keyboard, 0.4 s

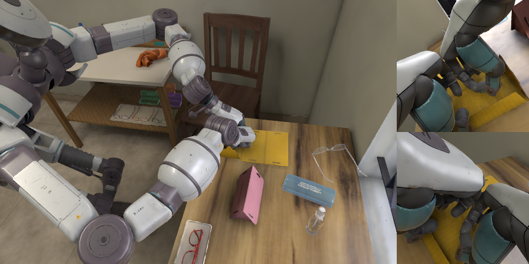R 78 800 677, -17 96 21, 93 9 35, 0, tips 24 49 131, 28 64 133, 9 56 79. L 67 783 725, 10 99 -2, -97 10 23, 13, tips 24 -35 132, 26 -84 135, 9 -54 93. Base. Camera 1548, -7 71 70, 100 10 0

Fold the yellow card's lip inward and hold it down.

L> a12 r14 w4 e1 z2 thumb 0 2 1
